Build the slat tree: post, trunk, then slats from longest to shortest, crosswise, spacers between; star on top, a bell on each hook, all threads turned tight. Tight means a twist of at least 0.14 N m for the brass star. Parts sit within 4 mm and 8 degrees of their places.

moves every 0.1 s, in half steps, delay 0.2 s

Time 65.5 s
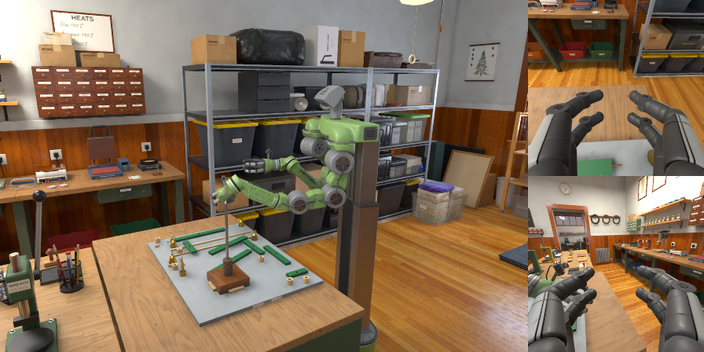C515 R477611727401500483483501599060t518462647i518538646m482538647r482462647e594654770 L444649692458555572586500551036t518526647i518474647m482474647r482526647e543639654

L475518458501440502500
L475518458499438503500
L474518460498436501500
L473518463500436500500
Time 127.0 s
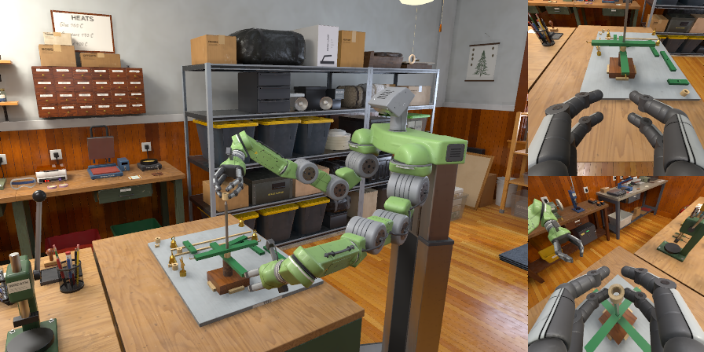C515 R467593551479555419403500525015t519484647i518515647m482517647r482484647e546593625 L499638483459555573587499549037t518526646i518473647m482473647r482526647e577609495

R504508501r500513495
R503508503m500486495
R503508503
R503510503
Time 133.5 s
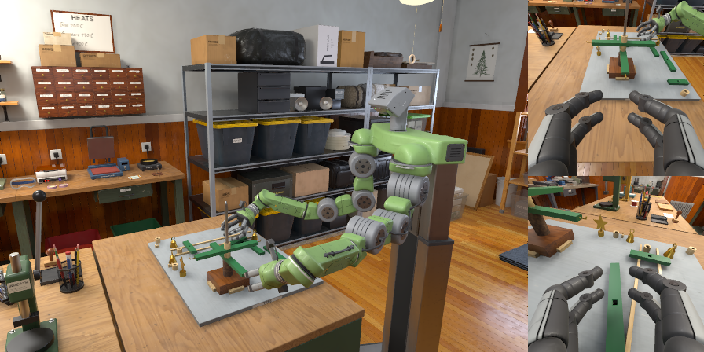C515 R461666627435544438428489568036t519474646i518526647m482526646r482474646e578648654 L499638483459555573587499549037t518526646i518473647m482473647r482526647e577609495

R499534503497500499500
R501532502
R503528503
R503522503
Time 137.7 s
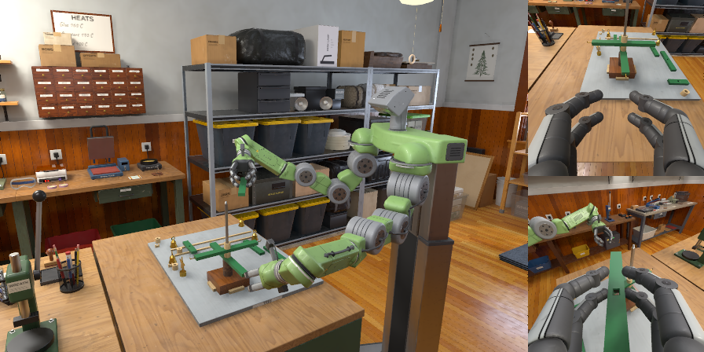C515 R481593590504541409400501496017t519483647i518516646m482519647r482481647e549602649 L499638483459555573587499549037t518526646i518473647m482473647r482526647e577609495

R513464487500490500500r500513495e475482489
R506484498498496501500m500487496e486496496
Re494498500
Rm500486496r500513495
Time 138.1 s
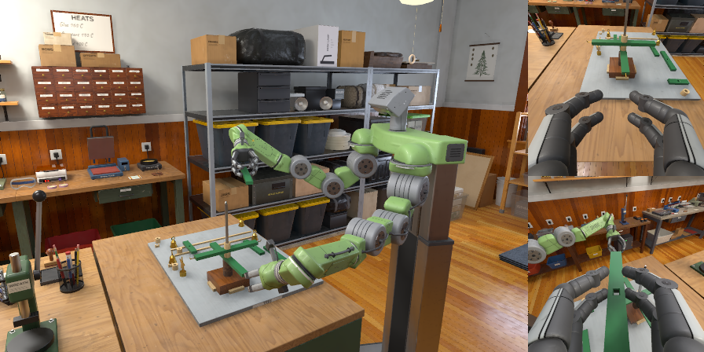C515 R484582585516541410401503483017t519483647i518516646m482519647r482482647e542593645 L499638483459555573587499549037t518526646i518473647m482473647r482526647e577610495

Rr500514495
Rm500485495
hold
Rm500484495 B500499501
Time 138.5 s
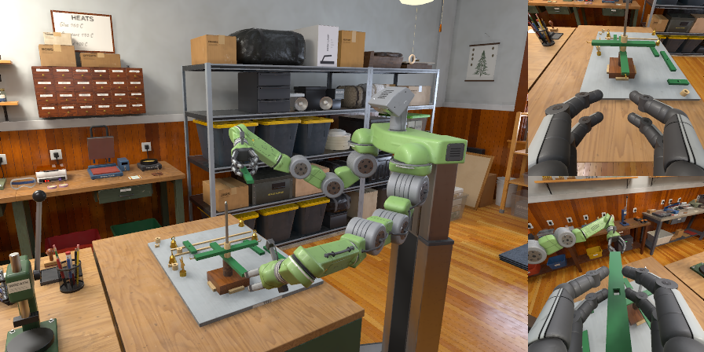C515 R484582585516541410401502483017t519483647i518516646m482519647r482482647e542593645 L499638483459555573587499549037t518526646i518473647m482473647r482526647e577609495

Rr500515495 B501498503
Rm500484494 B502497505
Rm500483494 B503496506
B504495508
Rm500483494r500516494 B505494510
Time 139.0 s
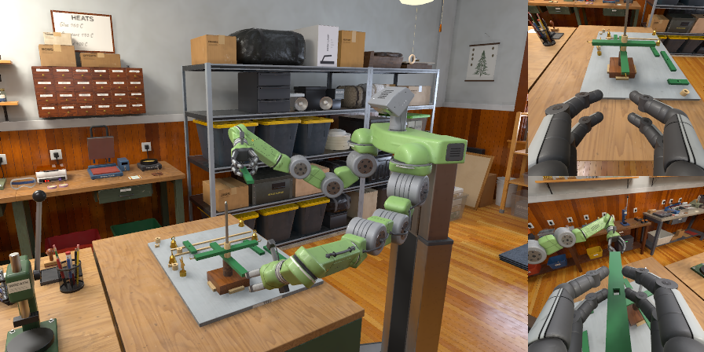C515 R484581584517541410402502483017t519483647i518516646m482519647r482482647e541593645 L499638483458555573587499550037t518526646i518473647m482473647r482526647e577609495

B505493511
Rm500482493r500517494 B505493512
B506492513
B506492513
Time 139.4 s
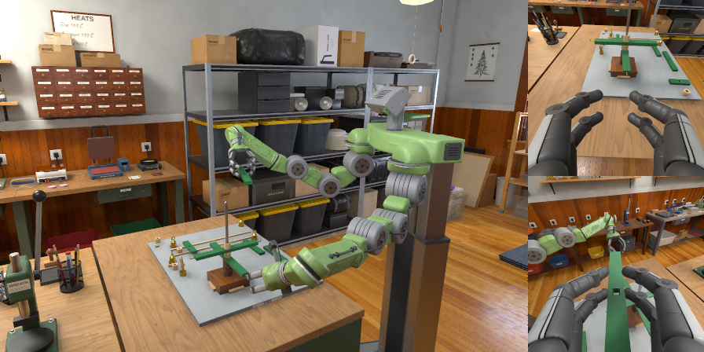C515 R482582582519541411402502480017t519483647i518516646m482518647r482482647e538593644 L500638481456555572585499552037t518526646i518473647m482473647r482526647e578609495

Rr500518493 B506492513
Rm500481493 B506492513
B506491514
Rm500481492r500519493 B506492513
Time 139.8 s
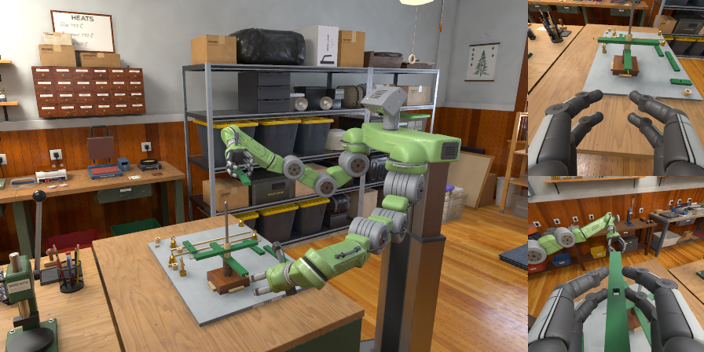C515 R480582579523541411403502476017t519483647i518516646m482518647r482482647e533593643 L502638479454555570583499556037t518526646i518473647m482473647r482526647e579609496

B506493512
Rm500480492 B505493511
Rr500520492 B504494510
Rm500480492 B504495508
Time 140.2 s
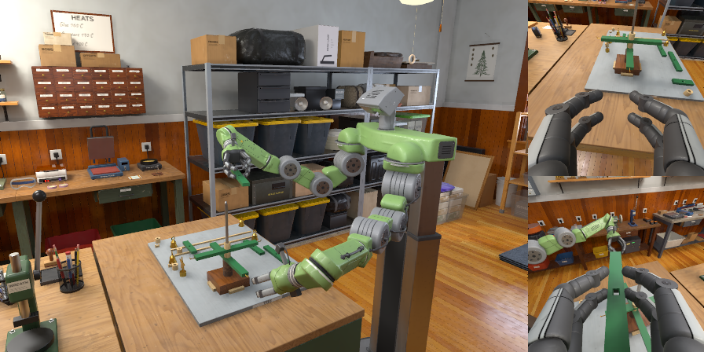C515 R478582575527541413404502472017t519483647i518516646m482518647r482482647e528593642 L504638476451555568581499559037t518526646i518473647m482473647r482526647e580609497

B503496506
Rr500521492 B502497504
Rm500479491
B500500501
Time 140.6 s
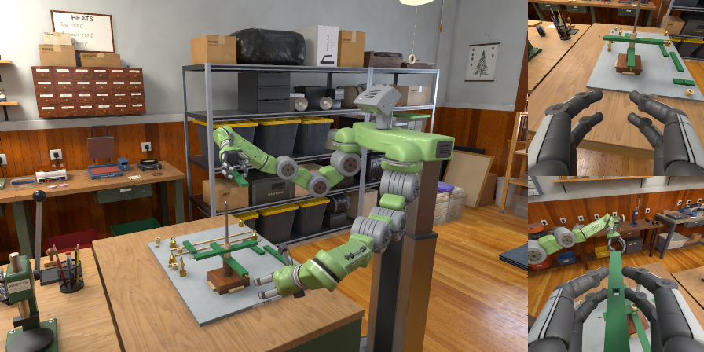C515 R477582574528541413405502470017t519483647i518516646m482518647r482482647e526593641 L505638475449555567579499561037t518526646i518473647m482473647r482526647e581609497

Rr500522491 B501499502
B502498504
B502497506
Rm500478491 B503495507
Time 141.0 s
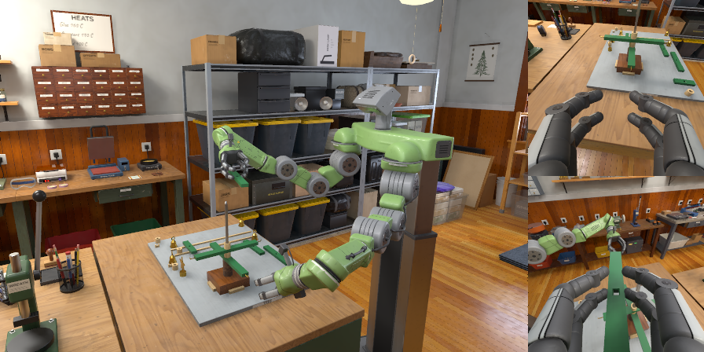C515 R477581573529541413405502469017t519483647i518516646m482518647r482482647e525593641 L506638474449554566579499561037t518526646i518473647m482473647r482526647e581609497

Rr500523491 B504494509
B505493510
B505493511
Rm500477490r500524490 B506492513
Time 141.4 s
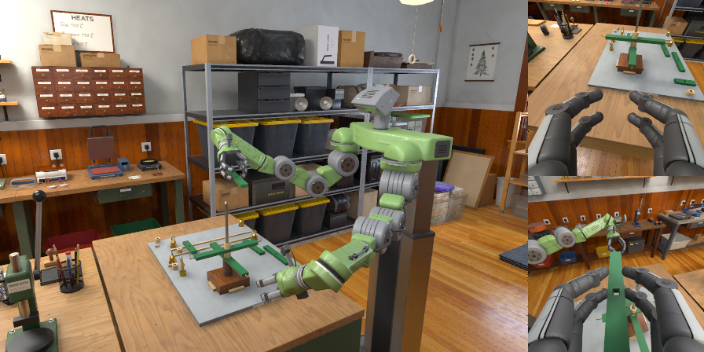C515 R476582571531541414406502467017t519483647i518516646m482518647r482482647e523593640 L507638473448555565578499563037t518526646i518473647m482473647r482526647e582609498

B506492514
B506492514
B506492513
Rr500525490 B506492513
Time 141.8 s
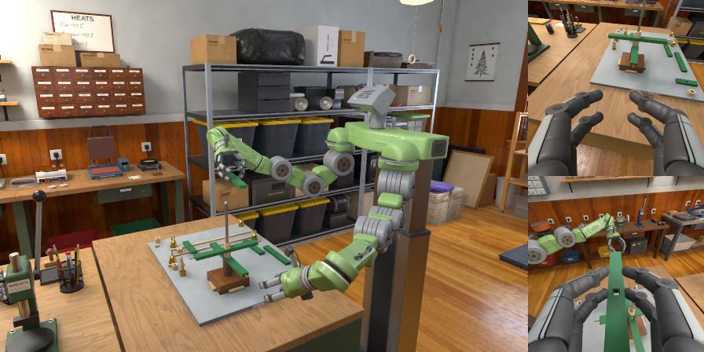C515 R474582568534541415407502463017t519483647i518516646m482518647r482482647e518593638 L509638471445555563575499566037t518526646i518473647m482473647r482526647e583609498

Rr500525489 B506492513
Rm500476489 B506492512
Rr500525489 B505493510
Rr500526489 B504495509
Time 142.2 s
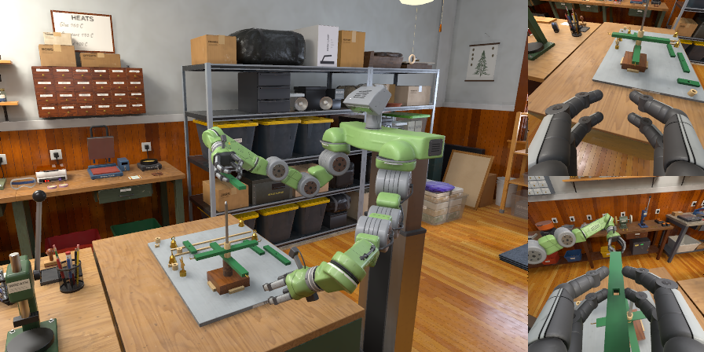C515 R472582564538541417408502460017t519483647i518516646m482518647r482482647e513593637 L511638469442555561572499569037t518526646i518473647m482473647r482526647e584609499

B503496508
Rm500475489 B503496506
Rr500526488 B502497504
hold
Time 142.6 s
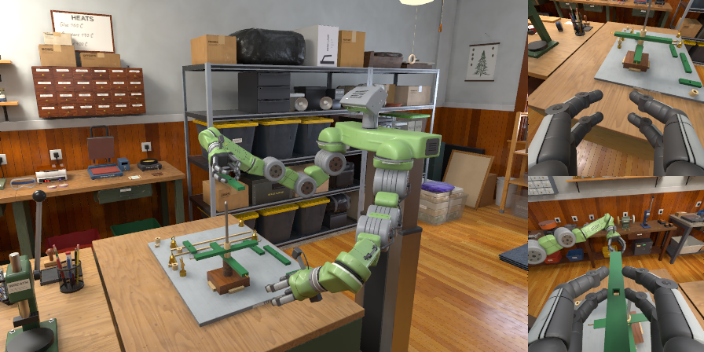C515 R471582562540541418410502457017t519483647i518516646m482518647r482482647e511593635 L512638468441555559571499571037t518526646i518473647m482473647r482526647e585609500

Rr500527488 B500499501
B501498503
B503497506
Rm500474488 B504495508
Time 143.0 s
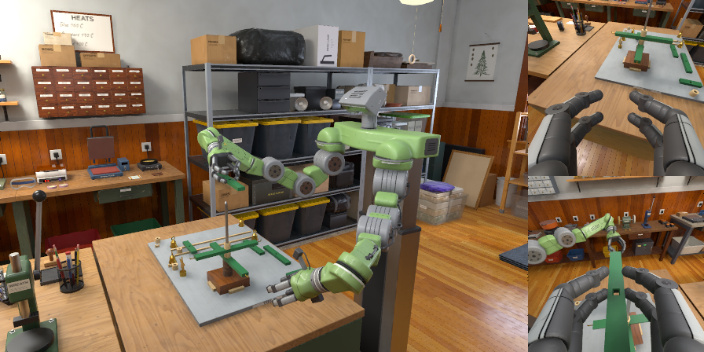C515 R471582561540541418410502457017t519483647i518516646m482518647r482482647e510593635 L513638468440555559570499571037t518526646i518473647m482473647r482526647e585609500

Rr500528487 B505494510
B505493512
B506492513
Rm500473488 B506492513
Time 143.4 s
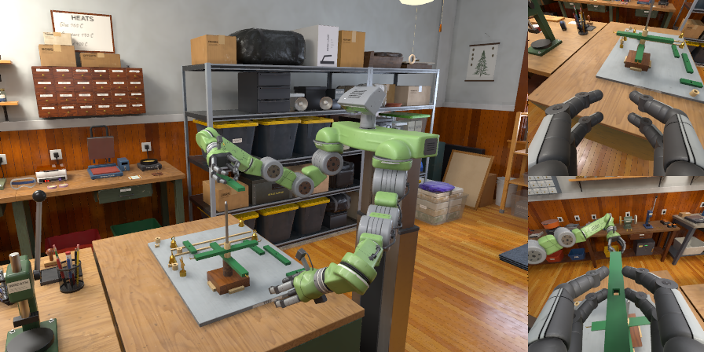C515 R470582559542541419411502455017t519483647i518516646m482518647r482482647e508593634 L514638466439554558568499573037t518526646i518473647m482473647r482526647e585609500

B506492512
Rr500529487 B505493511
Rm500473487 B504494510
Rr500529486 B503495508
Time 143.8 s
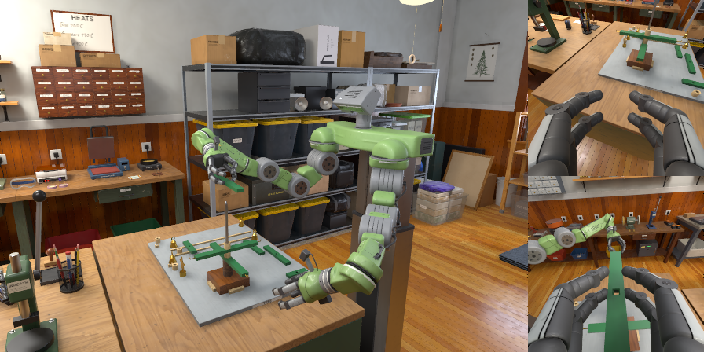C515 R469582556545541421413502452017t519483647i518516646m482518647r482482647e504593632 L516638465437555555566499575037t518526646i518473647m482473647r482526647e586609501

Rm500472487 B503496506
hold
hold
Rr500530486
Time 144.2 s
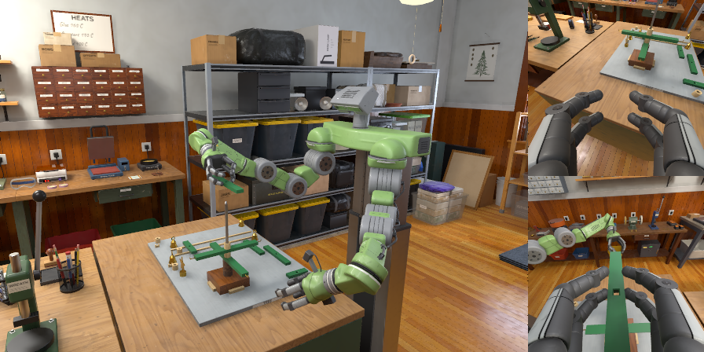C515 R468582553547541422414502449017t519483647i518516646m482518647r482482647e501593630 L518638464436555554564499577037t518526646i518473647m482473647r482526647e587609502

hold
hold
Rm500471486r500530485
hold
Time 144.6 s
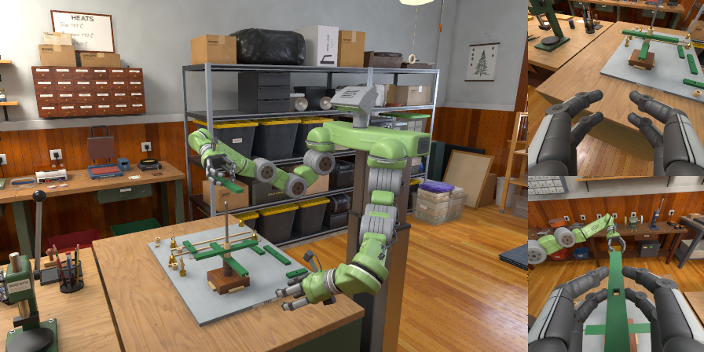C515 R468582553547541422414502449017t519483647i518516646m482518647r482482647e501593630 L518638463436555554564499577037t518526646i518473647m482473647r482526647e587609502

hold
Rr500531485
hold
Rm500470486
R503508501
R502522499500498500500m500470485r500531484
R501536497
R501546497
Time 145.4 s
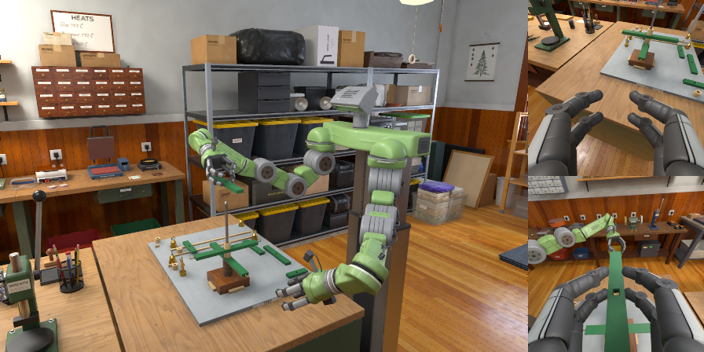C515 R468582553547541422414502449017t519483647i518516646m482518647r482482647e501593630 L518638464436555554564499577037t518526646i518473647m482473647r482526647e587609502

R502546499m500469485r500532484
R503534501
R503518503500498500500
R501506504
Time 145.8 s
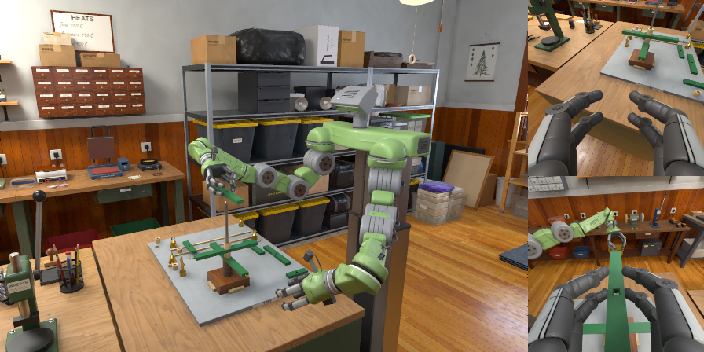C515 R468592552548541422414503449017t519483647i518516646m482518647r482482647e502600630 L518638463436555554564499577037t518526646i518473647m482473647r482526647e587609502

Rm500469484
Rm500468484
hold
Rr500533483
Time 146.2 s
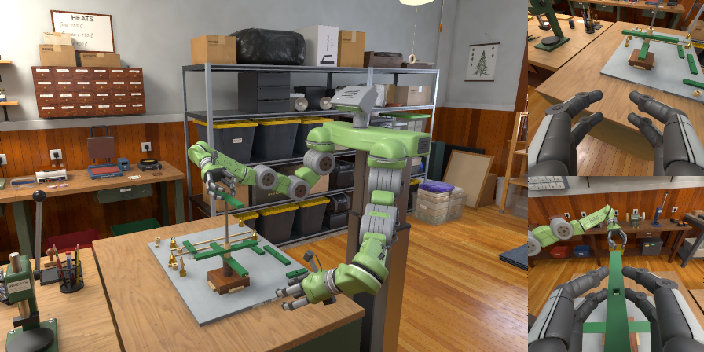C515 R468594552549541423415503448017t519483647i518516646m482518647r482482647e502601630 L518638464436555554564499577037t518526646i518473647m482473647r482526647e587609502

hold
R502498506
hold
Rm500467483
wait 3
R503502503499502503500r500534482
R503504501497504503500
R503506501
R501510504m500466482
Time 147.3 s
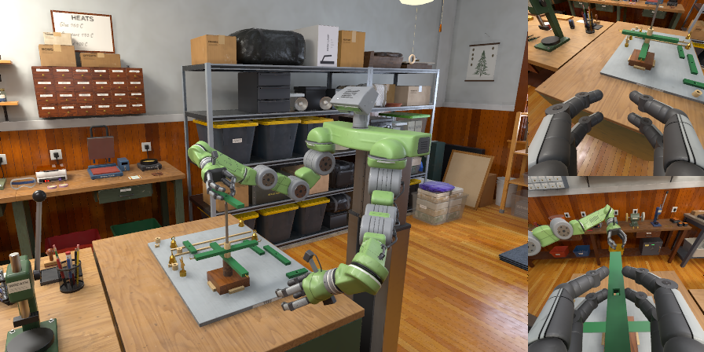C515 R468594552547541422414501449017t519483647i518516646m482518647r482482647e503602630 L518638464436555554564499577037t518526646i518473647m482473647r482526647e587609502

R501510504
R501510504
R501508504r500535482
R501508504
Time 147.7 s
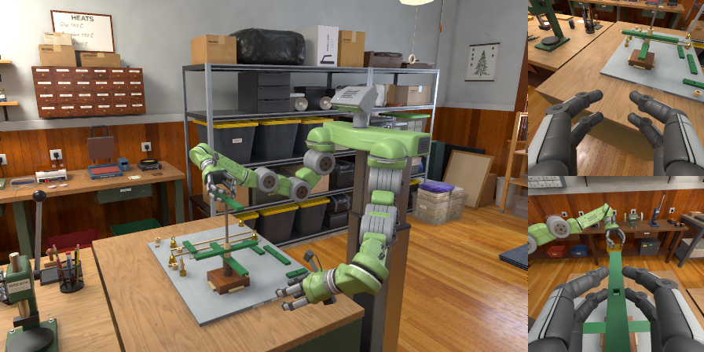C515 R468597552547540421414501449017t519483647i518516646m482518647r482482647e503604630 L518638464436555554564499577037t518526646i518473647m482473647r482526647e587609502

R501508504
R502508506r500535481
R502506506m500465481
R501502504
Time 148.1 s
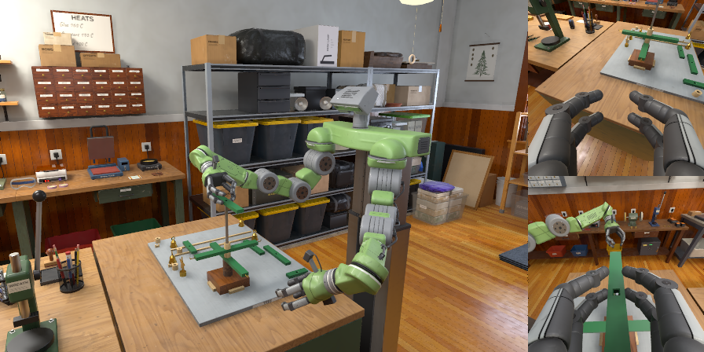C515 R468598551547540421414501449017t519483647i518516646m482518647r482482647e503605630 L518638464436555554564499577037t518526646i518473647m482473647r482526647e587609502

hold
hold
hold
R501518504m500464481
R501540504t500503500i500498500m500480492r500520492
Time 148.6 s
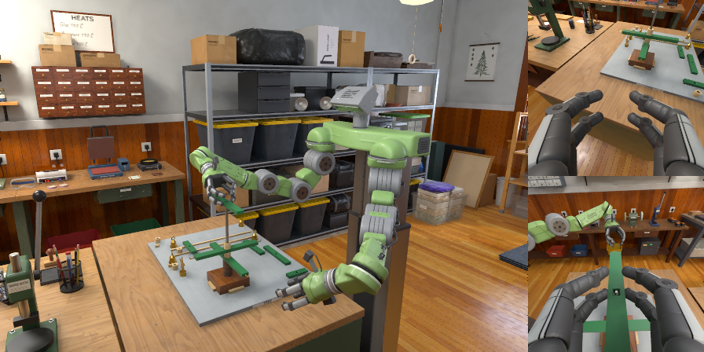C515 R468599552547540421414501449017t519483647i518516646m482518647r482482647e503606631 L518638464436555554564499577037t518526646i518473647m482473647r482526647e587609502

R501558504t500502499m500491497r500509497
R499566504t500506498i500492497m500488496r500511496
R499572504t500509496i500486494m500482493r500518493
R501572504t500511495i500483492m500477490r500523490
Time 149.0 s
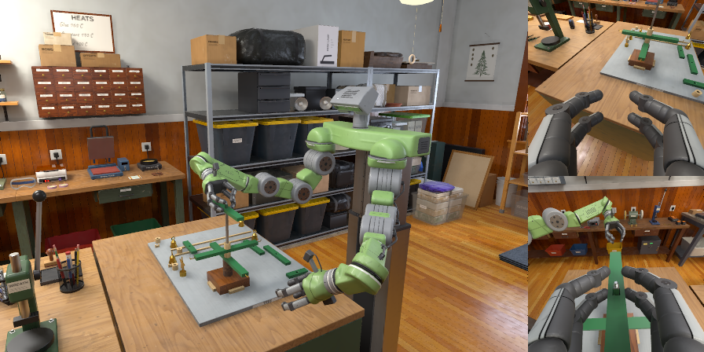C515 R468609552547540421414501449013t519486646i518515646m482519647r482482647e505613631 L518638464436555554564499577037t518526646i518473647m482473647r482526647e587609502

R501572504i500489495m500478491r500522491
R501570504
R501562504
R501550504
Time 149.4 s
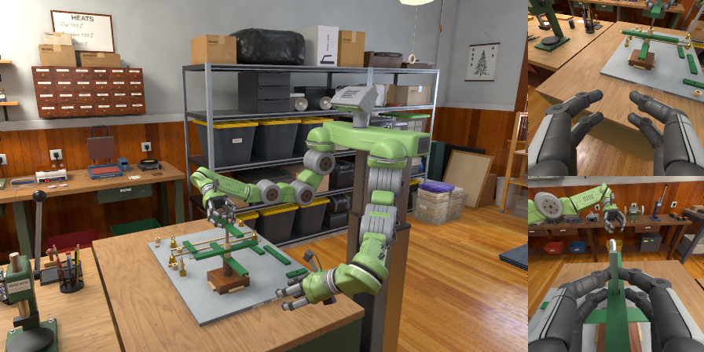C515 R468623552547540421414501449000t519493643i518505642m482518647r482482647e506619632 L518638464436555554564499577037t518526646i518473647m482473647r482526647e587609502

R501536504
R501526504t500503499i500495498m500483494r500517494
R501514504t500501499i500498499m500494498r500506498
Rt500499500i500501500m500501500r500499500
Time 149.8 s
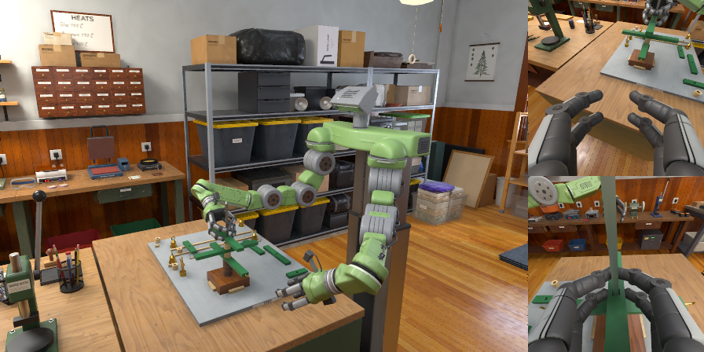C515 R468635552547540421414501449000t519493643i518505642m482518647r482482647e508625633 L518638464436555554564499577037t518526646i518473647m482473647r482526647e587609502

Rt500499500i500501500m500501500r500499500
Rt500498500i500502500m500501500r500498500
Rt500498500i500502500m500502500r500498500
Rt500493501i500509501m500505500r500495500
Rt500487503i500515503m500508500r500493500
